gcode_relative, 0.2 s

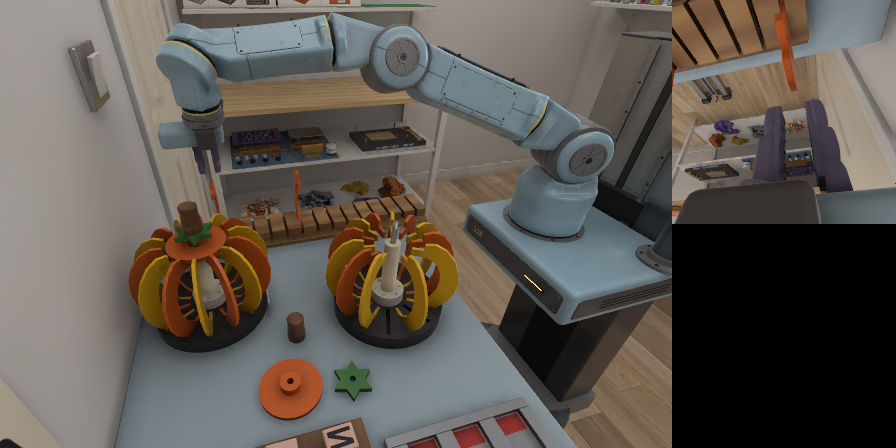R 749 -154 1016, 0 -15 -99, 100 -1 0, 16. Camera 705 519 1311, -24 -79 -56, -96 28 1

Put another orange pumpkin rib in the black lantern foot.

G91 G1 X2.2 Y0.5 Z-20.3
